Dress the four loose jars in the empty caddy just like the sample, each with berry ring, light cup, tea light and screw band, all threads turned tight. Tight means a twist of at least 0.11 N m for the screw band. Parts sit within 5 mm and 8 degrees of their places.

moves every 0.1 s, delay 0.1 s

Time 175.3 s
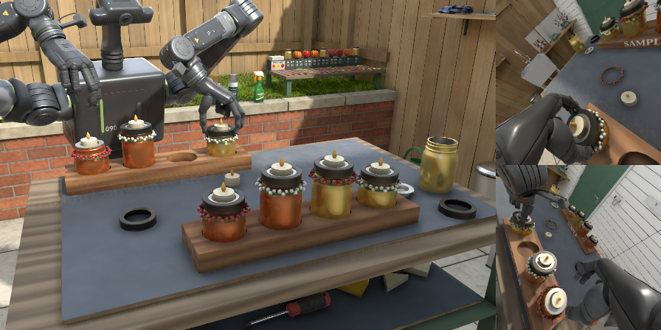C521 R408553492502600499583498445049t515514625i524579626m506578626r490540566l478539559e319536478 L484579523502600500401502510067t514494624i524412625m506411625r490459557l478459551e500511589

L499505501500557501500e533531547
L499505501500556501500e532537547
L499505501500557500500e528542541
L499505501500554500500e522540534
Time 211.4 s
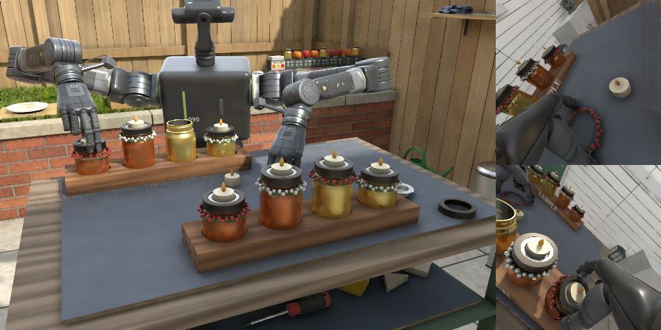C521 R409578491501600498551498414085t515497624i524597625m506597625r490540566l479539560e340544566 L521602486499600498537502593096t515512623i524394624m506394626r490460567l479461560e592550559

Rt500506500i500494500m500495500
Rt500501500i500494500m500495500
Ri500494500m500495500
Ri500494500m500495500
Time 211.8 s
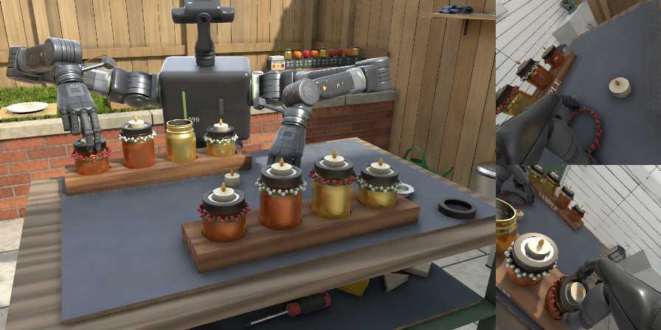C521 R409578491501600498551498414072t516502624i524588625m506590625r490540566l479539560e340544566 L521602486499600498537502593096t515512623i524394624m506394626r490460567l479461560e592550559

Ri500499500m500495500
Rm500495500
Rt500508501i500496501m500498500
Rt500521500i499490500m500493499r500500498l500500498
Rt501533497i499484499m500487497r500500497l501500497
Rt502535496i499482498m500484497 Lm500500499
R500500501r500500497l501501497
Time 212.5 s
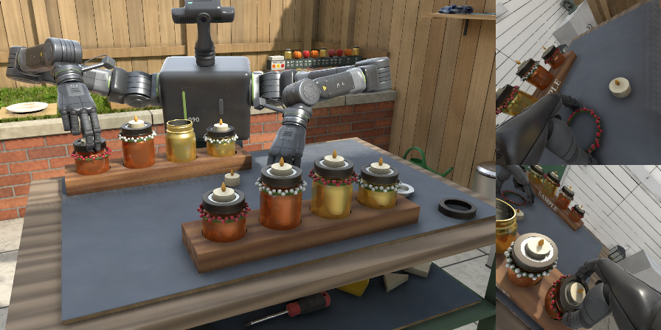C521 R409578491501600498551498414067t515504624i524586626m506586625r490540564l479539558e340544566 L521602486499600498537502593096t515512623i524394624m506394626r490460567l479461560e592550559

R500502501r500500497
R500503501500503500500l500500498
R500504501500509500500r500500497l500500498
R500504501500520500500
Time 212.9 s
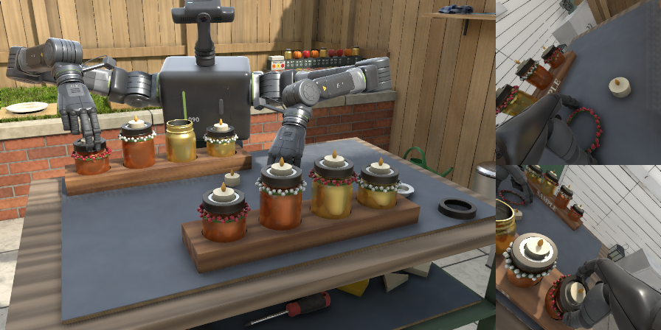C521 R409578491501600498549498413067t515504624i524585625m506586625r490540560l479540555e340544567 L521602486499600498537502593096t515512623i524394624m506393625r490460567l479461560e592550559

R500504501501533500500r500501497l500501498e508484496 Lt499500500m501501501
R500505501501544500500e516475489
R500505500501551501500e523470481
R500504500500554500500r499501499l500501499e530469475
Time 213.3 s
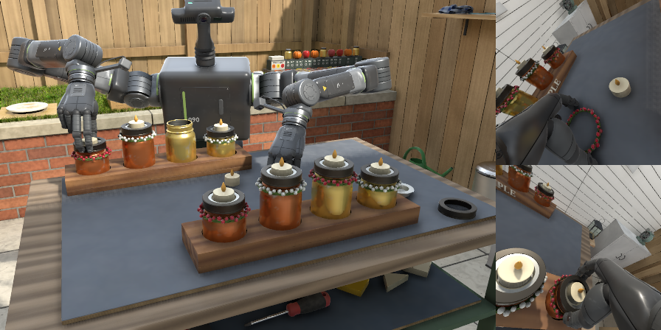C521 R408578491501600499502499400067t514504624i524585625m506586625r491541557l479541552e343538565 L521602486499600498537502593096t515512623i524394624m507393625r490460567l479461560e592550559

R499504501500557500500e538467471
R499505501500557500500t505535495r499501499l500501499e543470469
R499504501501556501500e546475468
R499504501501556501500e545483469
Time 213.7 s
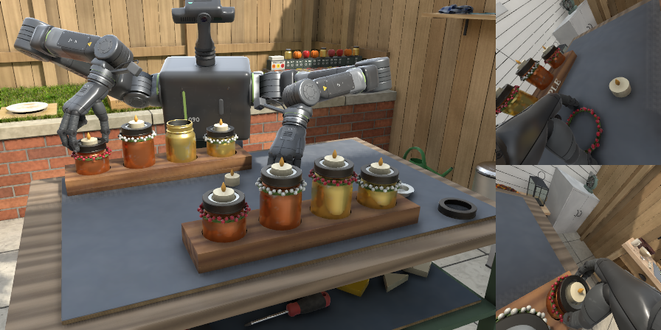C521 R408579491500600498431499428067t514504624i524585625m506586625r490542556l478542551e357525555 L521602486499600498537502593096t515512623i524394624m507393625r490460567l479461560e592550559

R499504501501556500500t505534496r500501499e543489471
R499504501501555500500e539495474 Lm500502501
R499505501501556500500e540493479 Lt501500500m499502501
R499505501501554500500e535496482
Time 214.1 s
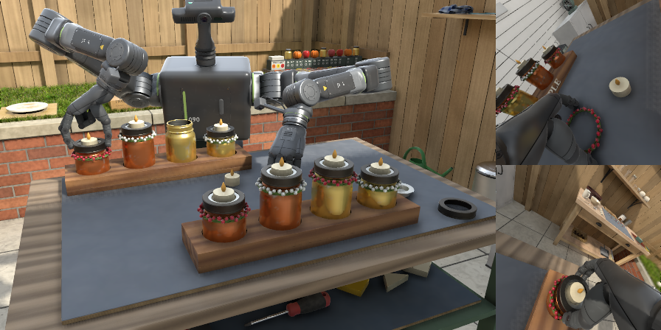C521 R408579491499600500400499498067t516504624i524585625m506586625r490542556l478542551e374520544 L521602486499600498537502593096t515512623i524394624m507393625r490460567l479461560e592550559

R499504501500550500500e530496487
R499504500500540500500e521499490
R499504500500528500500e512502493
R499504500500516500500
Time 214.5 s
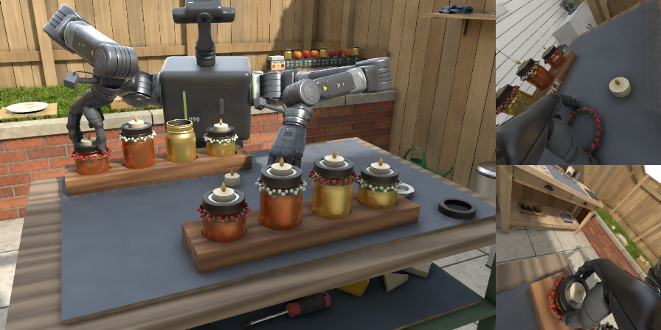C521 R408579491498600501418498558067t516504624i524586625m506586625r490543556l478542551e386517539 L521602486499600498537502593096t516512623i524394624m507393626r490460567l479461560e592550559

Lm499502500
hold
hold
hold
Lt499500500
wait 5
Lm499503501
Lt501499499
Lt501500500
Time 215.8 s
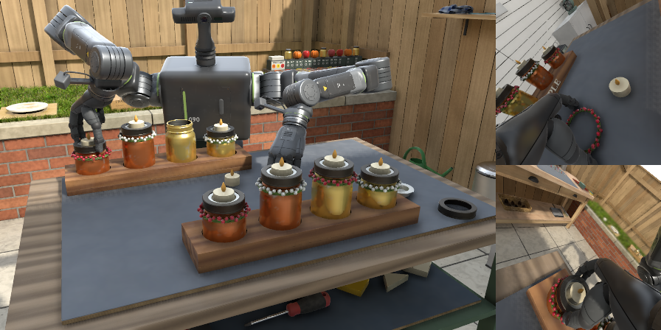C521 R408579491498600501424498565067t516504624i524585625m506586625r490543556l478542551e387518538 L521602486499600498537502593096t515512623i524394624m506393625r490460567l479461560e592550559

hold
Lt500499501
Lt500500501
Lm499503500
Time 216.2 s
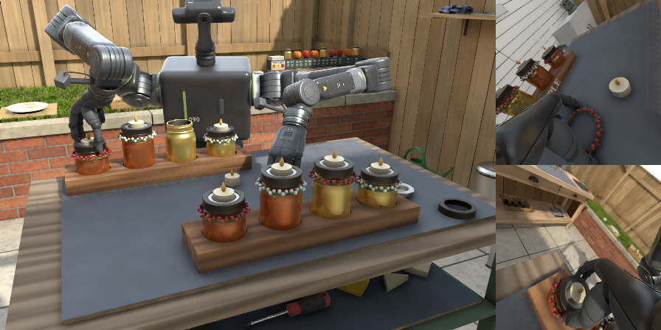C521 R408579491498600501424498565067t516504624i524585625m506586625r490543556l478542551e387518538 L521602486499600498537502593096t516512623i524394624m506393625r490460567l479461560e592550559

hold
Rt503531497i498484499m500487498 Lt499500500
R499502500t501514500i499493500m500494500
R500500500t500499500i501500500m500500501
R501499500t500499500i500501500m500501500
Rt500499500i500501500m500501500
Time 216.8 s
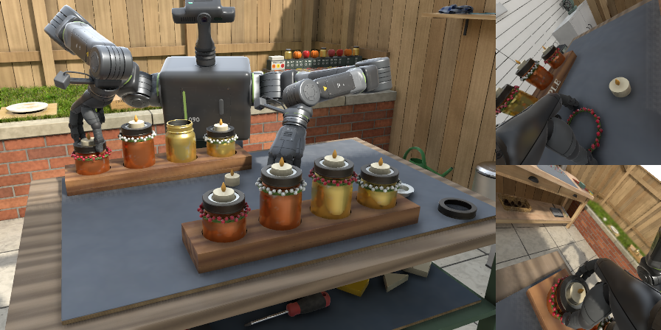C521 R408579491498600501424498565069t516503624i524586625m506586625r490543556l478542551e387518538 L521602486499600498537502593096t515512623i524394624m506394625r490460567l479461560e592550559

R500499501500496499500t500498500i500502500m500501499 Lm500501501
R500499501500490499500t500496500i500503500m500503500
R500499501500478500500t500493500i500509500m500510500r500500503l501498502
R500499501500464500500t500496500m501510500r500499503l500499503e491492511
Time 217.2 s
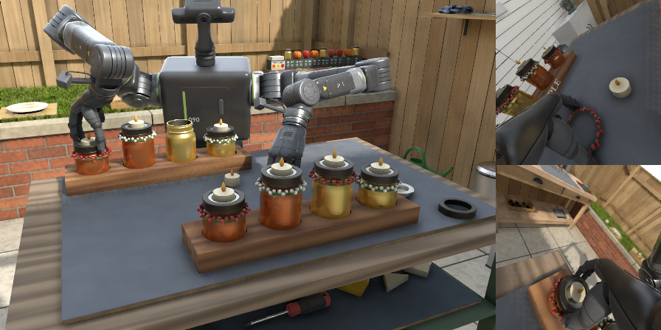C521 R408579491499600501420499561075t515500624i524590625m506589625r490543556l478542551e387518538 L521602486499600498537502593096t515513623i524394624m506394625r490460567l479461560e592550559

R499499501500454500500i500505500m500506500r500498507l501498506
R499499501500449500500t500501500m500501500r500499504
R499500501499446500500m500499500l500500502e469498522 Lm500501500
R499500501499446500500r500500502l500500502
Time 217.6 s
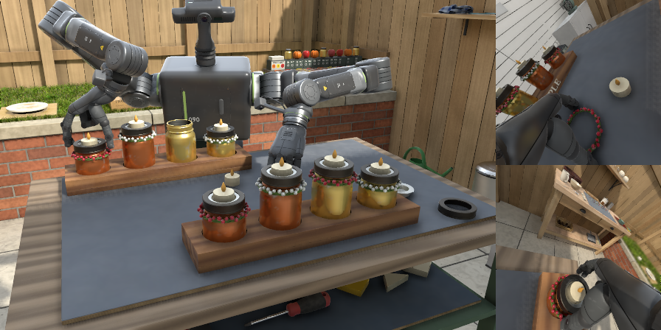C521 R408579491499600500400499504087t515496624i524597625m506598625r490541562l479539557e380515544 L521602486499600498537502593096t515513623i524394624m506394626r490460567l479461560e592549559

R500499501500445500500e454518520 Lm500500501
R500499501500445500500r500500502e447535516
R499500501500446500500r500500502l501500501
R498500501500446500500 Lm500501500
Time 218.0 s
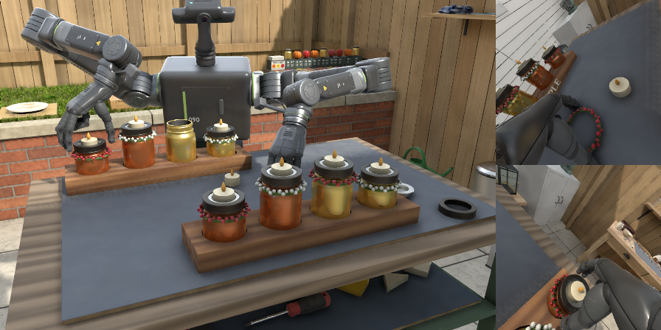C521 R409578491499600499426499433086t515496624i524597625m506598625r490541564l478539558e362522553 L521602486499600498537502593096t515513623i524394624m506394626r490460567l479461560e592550559

R499499501500445500500l500500501 Lm500500499
R499500501500446500500e467534526
R500500501499448500500
R500499500499452500500 Lt501500500m501500500
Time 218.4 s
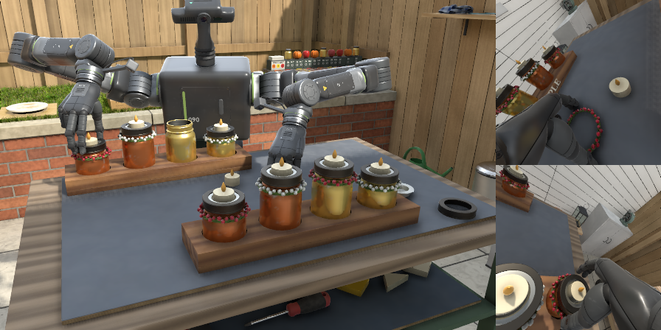C521 R408579491500600499495499400086t515497624i524597625m506597625r490541565l478539559e345536563 L521602486499600498537502593096t515513623i524394624m506394625r490460567l479461560e592550559

R500499500500463500500
R500499500500475500500
R500499501500486500500 Lt500499500
hold
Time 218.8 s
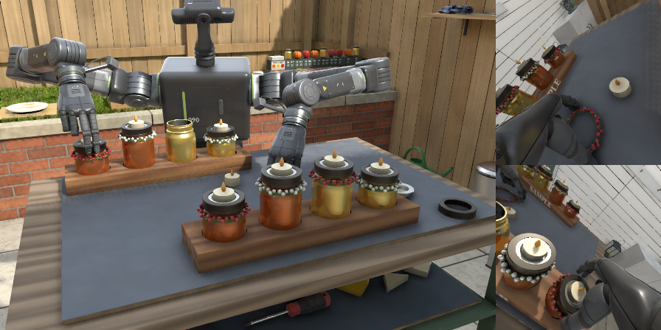C521 R408579491500600498547498412086t515497624i524597625m506597625r490541565l478539559e340544566 L521602486499600498537502593096t515513623i524394624m506394625r490460567l479461560e592550559

Lm501499500
Lm501499501
hold
hold
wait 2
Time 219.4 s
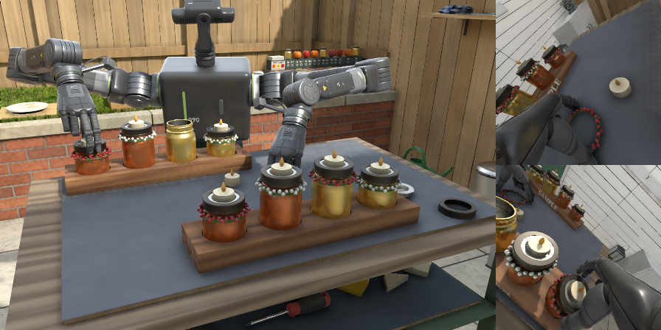C521 R408579491501600498551498414086t515497624i524597625m506597625r490541565l478539559e340545567 L521602486499600498537502593096t515512623i524394624m506394626r490460567l479461560e592550559

hold
hold
hold
Lm501498499
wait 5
Lt500501500
Lm500499501
hold
Rt500503500i500497500m500498500
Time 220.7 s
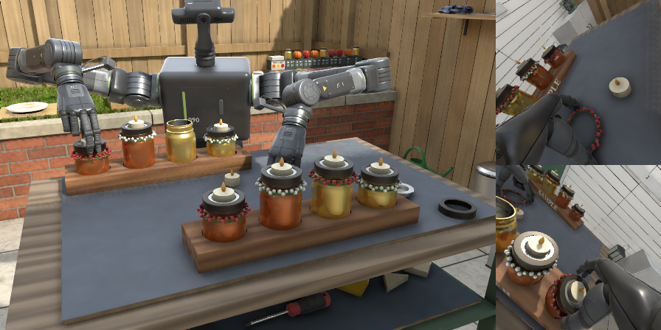C521 R408579491501600498551498414086t515497624i524597625m506597625r490541565l478539559e340545566 L521602486499600498537502593096t515513623i524394624m507393626r490460567l479461560e592550559

Rt500506500i500495500m500495500
Ri500495500m500495500
Rt499506500i500495500m500495500
Rt499506500i500495500m500495500 Lt500499500m500499499
Rt500506500i500495500m500495500
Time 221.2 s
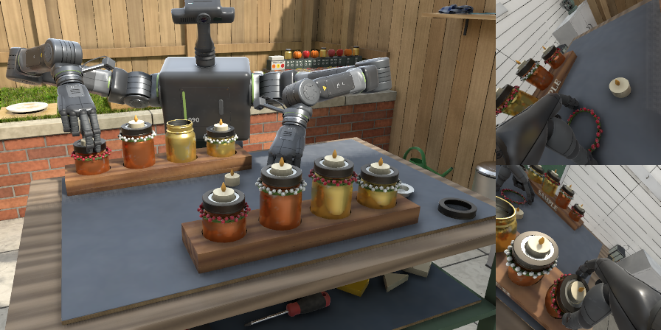C521 R408579491501600498551498414074t515503624i524592625m506592625r490541565l478539559e340545566 L521602486499600498537502593096t515513623i524394624m506393626r490460567l479461560e592550559

Rt500500501i500499500m500495500
Rt500505500i499497500m500498500
Rt501518499i499491500m500493499r500500498l501500498
Rt502531497i499486500m500488499r500500497 Lm500500501
R501499501t502534495i499483499m500485497l501500497
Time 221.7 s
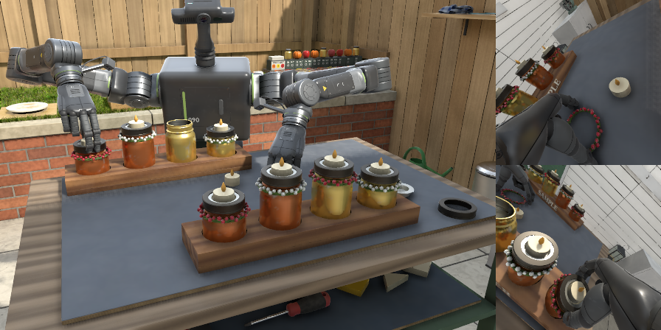C521 R408579491501600498551498414069t515505624i524589625m506588625r490541565l478539559e340545566 L521602486499600498537502593096t515512623i524394624m506393625r490460567l479461560e592550559

R501501501t502534495i499481499m500483497r500500497
R501503501r500500497l501500498
R500504501500505499500l501501498e501497501
R500505501501512500500i498482499r500500497l500500498
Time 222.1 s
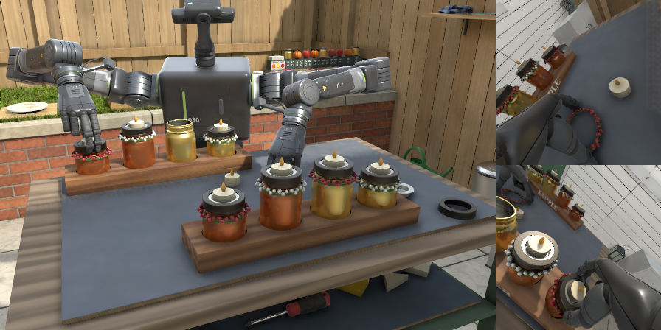C521 R408579491501600498551498414066t515506624i524588625m506588625r490541561l479539556e340545567 L521602486499600498537502593096t515512623i524394624m506393626r490460567l479461560e592550559

R501505501501525500500
R501505501501538500500r500501497l500500498
R500505501501548500500e517475486 Lm500501499
R500505500501553500500e526469478
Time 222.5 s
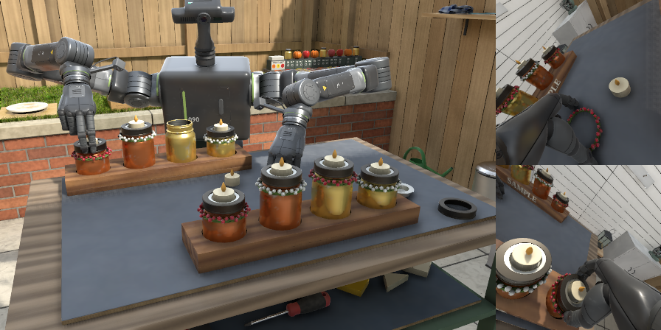C521 R408579491501600498521498402066t514506624i524588625m506588625r490541558l479540554e342541566 L521602486499600498537502593096t515512623i524394624m506393626r490460567l479461560e592550559

R500505500500555501500m500484498r500501498l500501499e534466472
R500505500500555501500e540468469
R500505500501556500500e545472468
R500505500501556500500t504535495r499501499l500501499e546479468 Lm500501501
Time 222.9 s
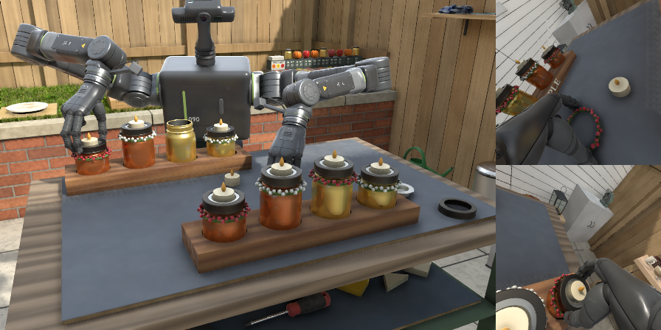C521 R408579491500600498448498415066t514506624i524588625m506587625r490542556l478541552e354528556 L521602486499600498537502593096t515512623i524394624m506393624r490460567l479461560e592549559

R500505500501556500500e544486469
R499505500501556500500e541493471
R499505500501556500500e542491477
R499505500501556500500e538494481
